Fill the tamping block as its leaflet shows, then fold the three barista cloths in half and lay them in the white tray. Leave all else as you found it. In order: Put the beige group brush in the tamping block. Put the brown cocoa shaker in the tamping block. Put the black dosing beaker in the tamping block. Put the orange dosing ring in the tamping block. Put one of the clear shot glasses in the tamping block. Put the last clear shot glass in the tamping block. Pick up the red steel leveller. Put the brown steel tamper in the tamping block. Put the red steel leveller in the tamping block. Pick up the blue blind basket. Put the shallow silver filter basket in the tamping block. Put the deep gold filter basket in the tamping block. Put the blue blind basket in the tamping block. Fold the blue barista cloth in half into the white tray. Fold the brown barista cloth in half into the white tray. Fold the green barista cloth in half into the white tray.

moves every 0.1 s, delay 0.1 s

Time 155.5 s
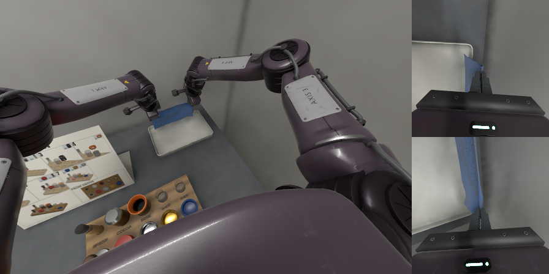C555 R478630407476587544459450577002e549541331 L431630382477586545460450577002e422541286

R502502495 L501502495
R504505492 L503505491
R505506490 L504506489
R505507489 L504506489
R506507489 L504508489
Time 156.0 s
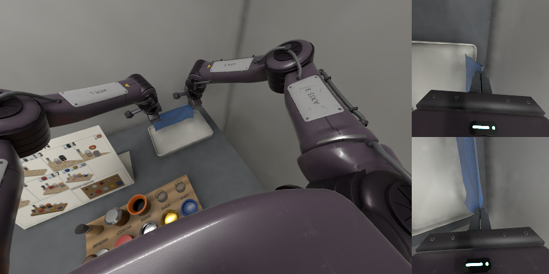C555 R479633403476587544459450577002e552541332 L433633379477586545460450577002e420541286

R505507490 L504508489
R505507490 L504508489
R506508489 L504508489
R506509489 L504508488
R506509489e501501500 L505509488
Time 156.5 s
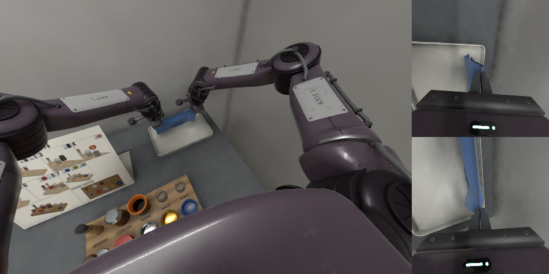C555 R482638398476587544459450577002e556543332 L436638374477586545460450577002e418542285

R505509489e502504500 L505510488500500500500
R505509489e506510500 L504510488
R506510488e508513500 L504509489
R506509489 L505509489
R506510489 L505510488
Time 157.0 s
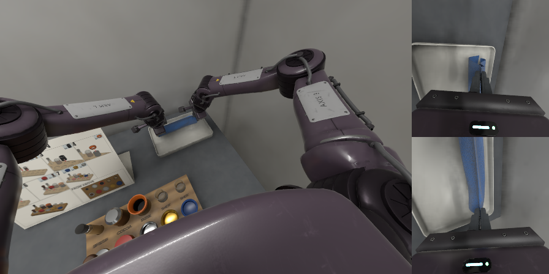C555 R485644392476587544459450577002e561546331 L439643368477586545460450577002e417544285

R505509489 L505510488
R505509489 L504510488
R505510489 L504509488
R505510489 L504509489
R505509489 L504510489
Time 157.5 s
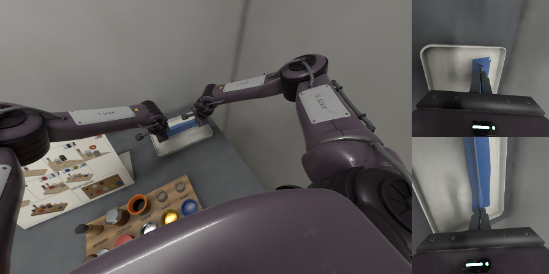C555 R488650387476587544459450577002e564549331 L442649363477586545460450577002e416547285

R505509489 L504510488
R506509489 L504510488
R506510488 L505510488
R506510489 L505509488
R505509489 L504509488
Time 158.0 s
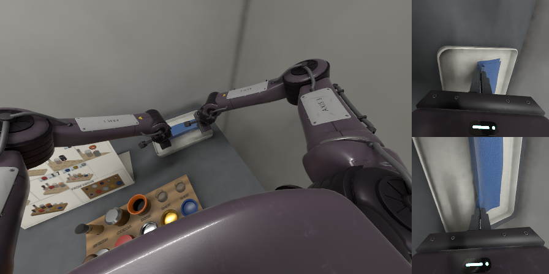C555 R491655381476587544459450577002e567551331 L445655357477586545460450577002e416550285

R505509489 L504509489
R504508490 L503508491e503503503
R503505493e498500501 L502506493
R502502496e497499501 L501502495
hold
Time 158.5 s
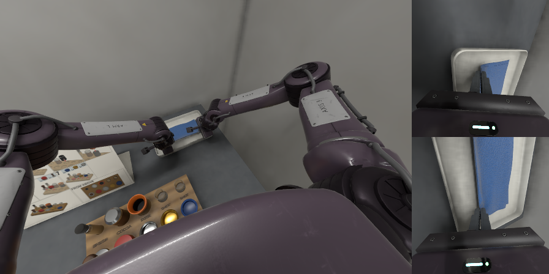C555 R493659377476587544460450577002e568552331 L447659353477586545460450577002e417551285

hold
hold
R500499499500500500518 L499499499500500500518
hold
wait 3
R499498499
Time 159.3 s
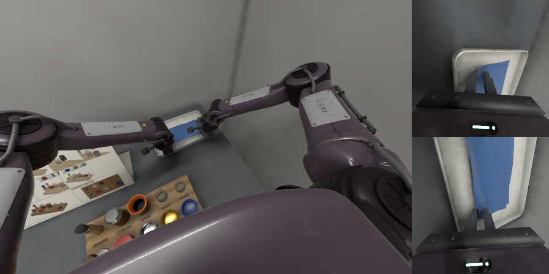C555 R493660377476587544460450577020e568552330 L446659353477587544460450577020e417551285

hold
hold
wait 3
R498499498 L500499499
hold
R499499499 L500499499
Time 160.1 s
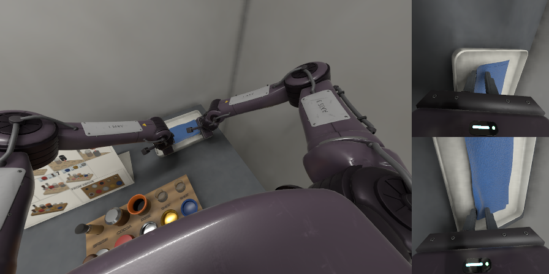C555 R493659377476587544460450577020e568552331 L447659353477586545460450577020e417551285

hold
hold
R501494496 L501495496
R502490494 L502490494
R503487492 L503486493
R504485491 L503485491
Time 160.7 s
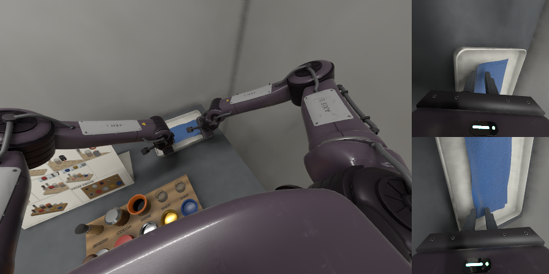C555 R494656375476587544459450577020e570550330 L448656351477586545460450577020e416548285

R504484492 L503485491
R504485491500500499507 L503485491500500500507
R503485490 L503486490
R501485489499500500512 L501486489499500500512
R500485486497501499500 L499485486496501498500
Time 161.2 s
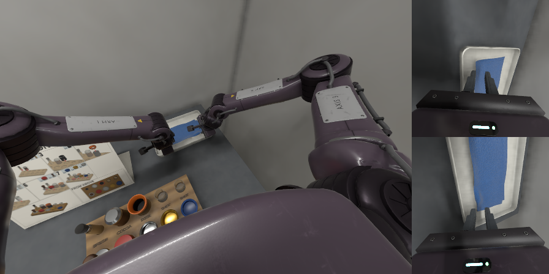C555 R496648371476587543459451577023e575546329 L449648347477587544460450577020e414543283

R499484481494502497515e494489501 L498483483494502497517
R497482476491502495500e489486502 L495481480492502496500
R495479471490502495505e488486502 L494479476490502495506
R495476467488503495500 L493476472488502495500
R494474464487503494505 L492474469486503494505
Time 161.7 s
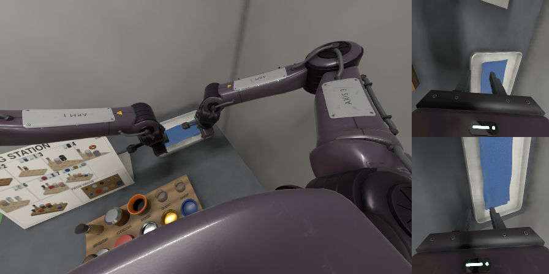C555 R494637357485595529460467585043e572539329 L447637335486594530460467586043e405535276

R495473464487503493500 L492473469486503494500
R495474465487503494500 L493475470487503495500
R495477469489503495500 L494478474489503495500
R496481473490502495500e484483499 L495480478490502496500
R497484478492502496500e485481498 L496484481492501497500
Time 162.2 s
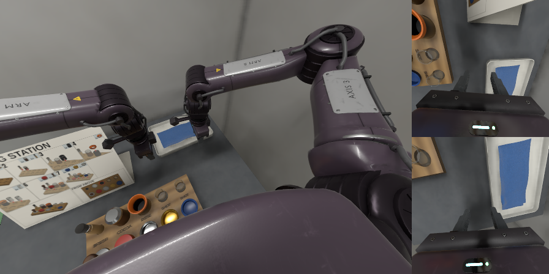C555 R492624340496600508462491592048e564531329 L443624320497600508463491592048e396528267

R498486483494501497500e489487498 L497487485494501497500
R498490487495501498500e492492499 L498491489495501498500
R499493491496501499500e494494499 L499494492496501499500
R500496495e495495499 L500497496
L500499498
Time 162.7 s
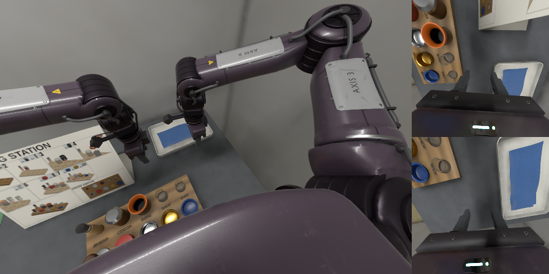C555 R491619334499600500464500593048e561526328 L442620315500600500464500593048e394526264

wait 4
R501500499
hold
R501500499
hold
hold
hold
B499502500
B498506500
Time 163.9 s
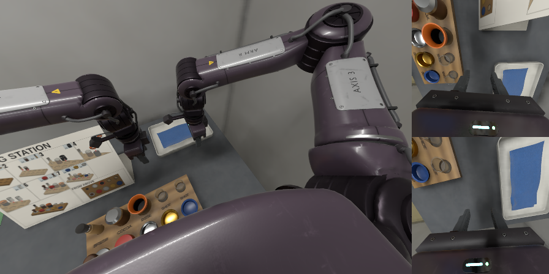C555 R491620334499600500464500593048e561526328 L442620315500600500464500593048e394526264

B497511500
B495515501
B494520501
B493524501
B491528501
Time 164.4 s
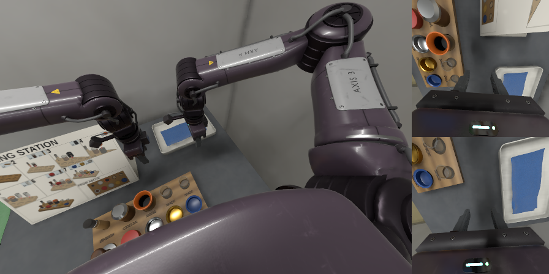C555 R491620334499600500464500593048e560526327 L442620315500600500464500593048e392526263

B490531502
B489535502
B488539502
B486542502
B485545502
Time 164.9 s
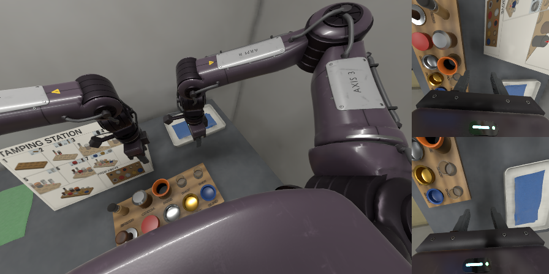C555 R491620334499600500464500593048e559526326 L442620315500600500464500593048e392526262

B485549503
B484552503
B483555502
B482557502
B481559503
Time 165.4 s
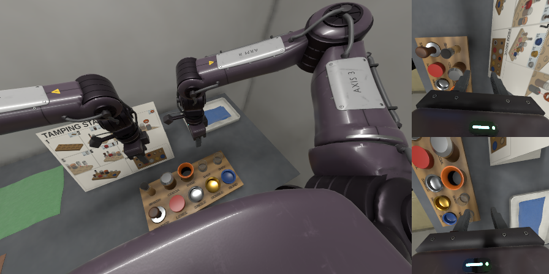C555 R491620334499600500464500593048e558526326 L442620315500600500464500593048e391526262

R500499499 B480561503
B480563503
B480564503
B479566503
B479567504
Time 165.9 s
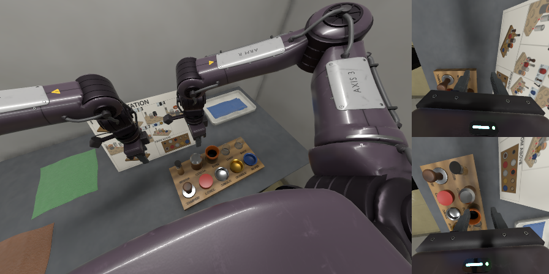C555 R491620334499600500464500593048e558526326 L442620315500600500464500593048e391526261

B479567504
B479567503
B478568503
B478568503
B479567503
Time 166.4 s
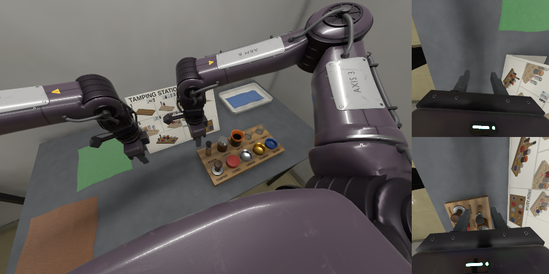C555 R491620334499600500464500593048e561526328 L442620315500600500464500593048e394526264

B479566503
B479566503
B480564503
B481562503
B481560503
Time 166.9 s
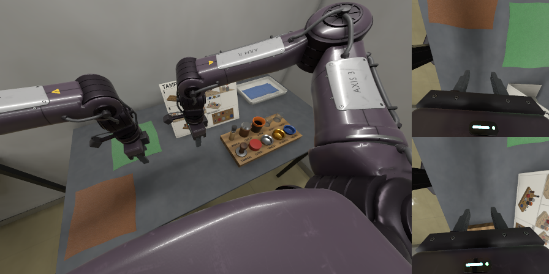C554 R491620334499600500464500593048e559526326 L442620315500600500464500593048e392526262

B481559503
B482557503
B483554503
B484551503
B485547502
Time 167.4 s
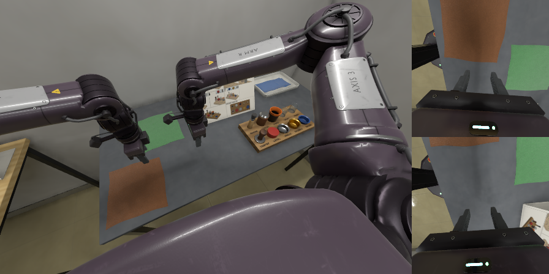C554 R491620334499600500464500593048e559526327 L442620315500600500464500593048e392526263

B486545502
B487541502
B488538502
B489534501
B490530501
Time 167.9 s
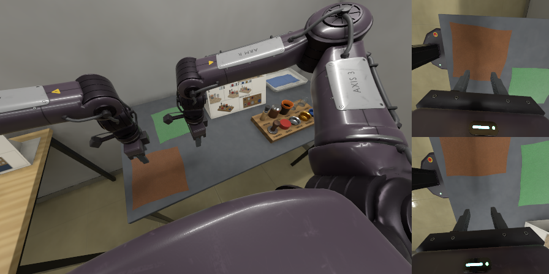C554 R491620334499600500464500593048e560526327 L442620315500600500464500593048e393526263

B492526501
B493522501
B494518501
B496514501
B497510501
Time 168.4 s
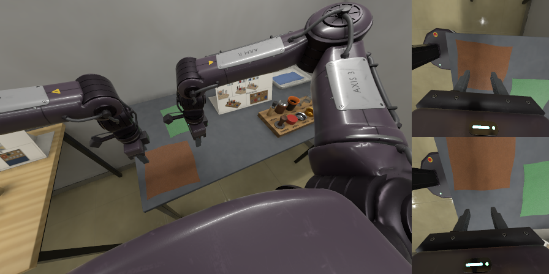C554 R491620334499600500464500593048e561526328 L442620316500600500464500593048e394526264

B498505500
hold
hold
hold
hold
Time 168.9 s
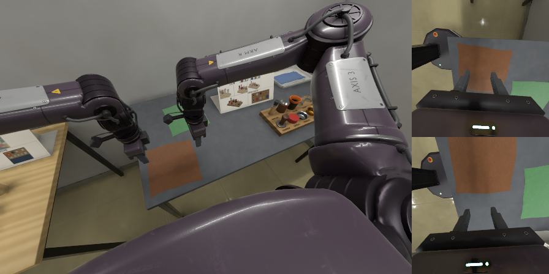C555 R491620334499600500464500593048e561526328 L442620315500600500464500593048e394526264

hold
R498505499 L498506499
R496513499 L496513500
R494522500500501500500 L493522501500501500500
R492529500 L491529502
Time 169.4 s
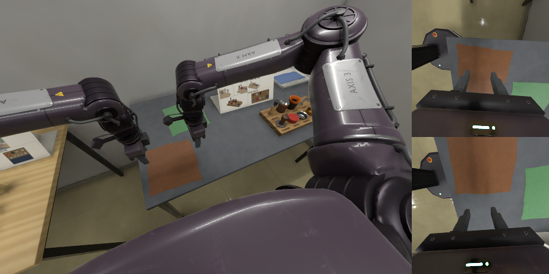C554 R490624334499600500464500593048e559529330 L441624316500600500464500593048e394529265

R490536500501501500500 L490535503
R490539500501501499500 L489539502500501500500
R492536500500501500500e480519503 L491537501
R494532499500501500500 L494532501
R497528499 L497528500
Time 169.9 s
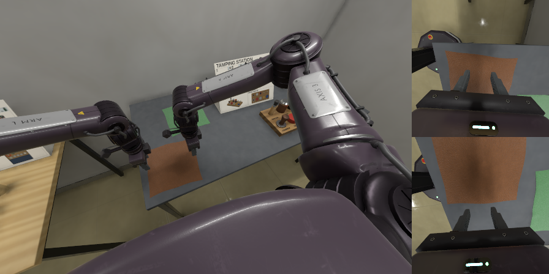C555 R485644335500600500466500594048e549540332 L436644317500600500466500594048e394540268

R499527499 L498527500
R499526500 L500526499
R500524499 L500524499
R501519499 L500519499
R500513499 L501513500
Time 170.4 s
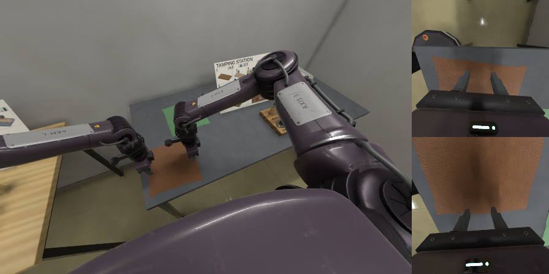C555 R484659335501600500466500594048e545548332 L435659317500600500466500594048e395548270

R500506499 L500506499
hold
hold
hold
hold
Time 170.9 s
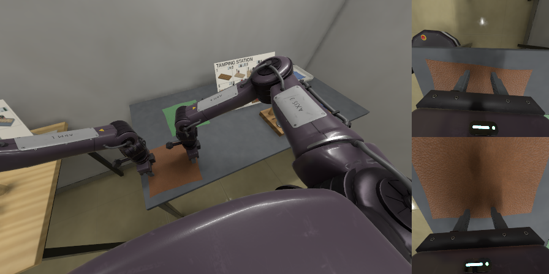C555 R484661335500600500466500594048e545550332 L434661317500600500466500594048e396549271

hold
L502499500
R501499500
hold
R501499499
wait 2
R501501499 L501502499500501500500
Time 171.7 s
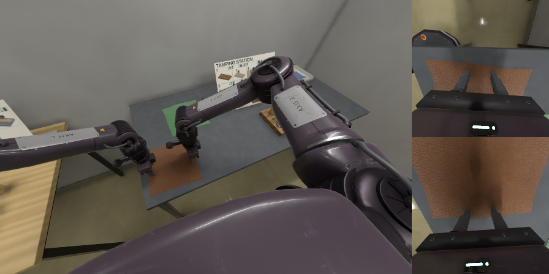C555 R484661335500600500466500594048e545549332 L435661318500600500466500594048e396549271

R501504499 L501504499
R501506498 L500505499
R501505498500501501500 L500505499
hold
R500502499500500500500
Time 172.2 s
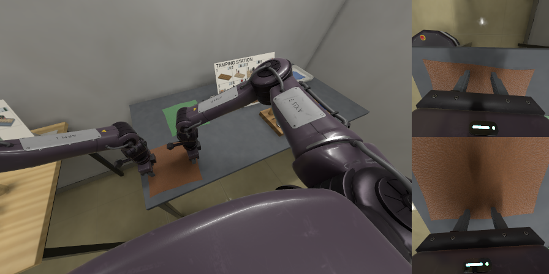C554 R484663335500600500467500594048e545551332 L435663318500600500467500594048e396550272

hold
hold
R500502499500500501492 L500503499500500500492
hold
R500502499500500500500
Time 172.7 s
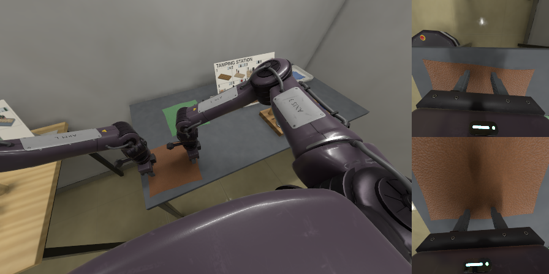C554 R484663335500600500466500594048e545551333 L435663318500600500467500594048e396550272

hold
hold
hold
R501502499500500500492 L500503498500500500492
hold
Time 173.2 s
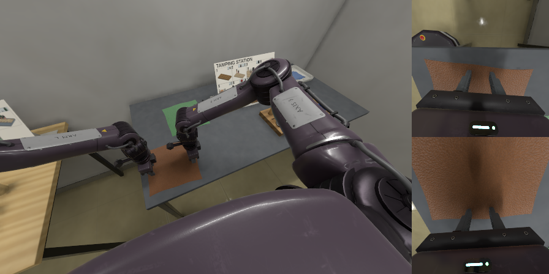C554 R484663335500600500467500594033e544551332 L435663318500600500467500594033e396550272

hold
hold
R501502499500500501493 L500503498500500500492
hold
hold
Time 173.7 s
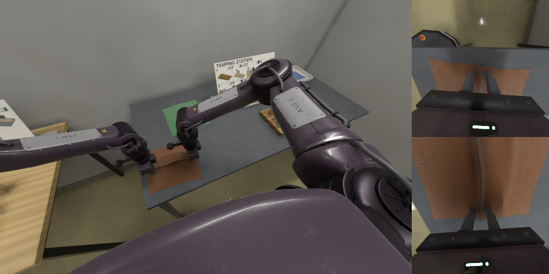C554 R484663335499600500466500594026e545551332 L435663318500600500466500594026e396550272

hold
R500502499500500500492 L500503498500500500492
hold
hold
hold
R501502499500500500493 L500503499500500500493
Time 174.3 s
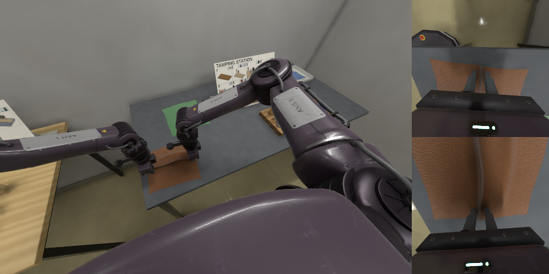C554 R484663335500600500466500594019e545551332 L435663318500600500466499594019e396550272

hold
hold
hold
R501502499500500500495 L500503498500501500495
hold
R500502500500500500497 L500503498500500500497
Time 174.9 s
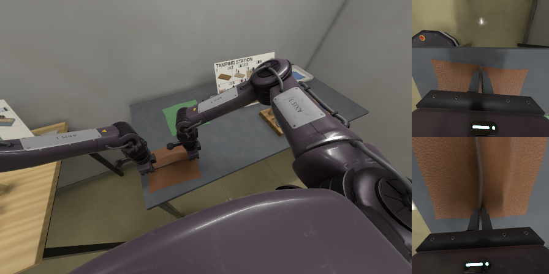C554 R484663335500600500466500594002e545551332 L435663318500600501467499594002e396550272

hold
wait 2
R500502501500500501497 L500503498499500500497
hold
hold
R500497501501500500500e497496500 L500498498
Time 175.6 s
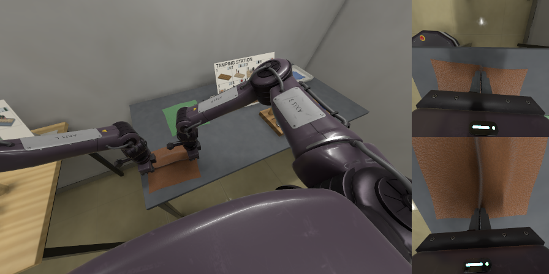C554 R484663335500600499466500594002e545551333 L435663318500600500467500594002e396550272

R500492501e499493500 L500492498
R500485499e502491500 L501485499e498490499
R501479498e504489500 L501479498e499485499
R502476498e504486500 L501476498
R502477498 L501477498
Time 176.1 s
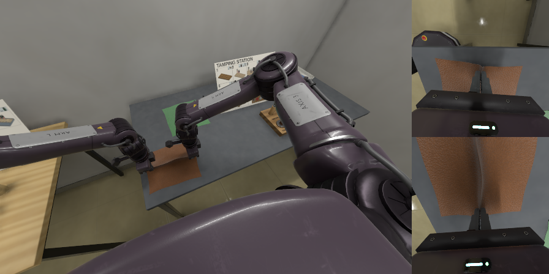C555 R484656335500600500466499594002e547545332 L435656317500600500467500594002e395544270

R500477499 L500477499
R500477500 L500476500
R500476500 L500476500
R501476499 L501476499
R501477498 L501476499
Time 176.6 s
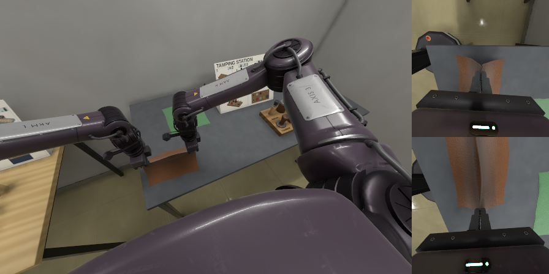C555 R484643335500600500466500594002e550538331 L435643318500600500467500594002e393537267

R501476499 L500477499
R501476500 L500477500
R500477501e501486497 L501477501
R501478502501500500500 L501477502501500500500
R501477504503500501500 L501476503503500501500
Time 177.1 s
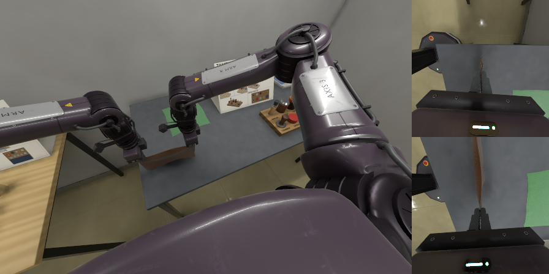C555 R484630335500600501466499594002e553530330 L435630318500600500467500594002e393531264

R501475507506499502500 L501475505506499502500
R501474510509499503500 L502474508509499503500
R501473512510499503500 L502473510511499504500
R501472513511499504500 L502472512511498505500
R501472514511499504500 L501472512511498504500e504485496
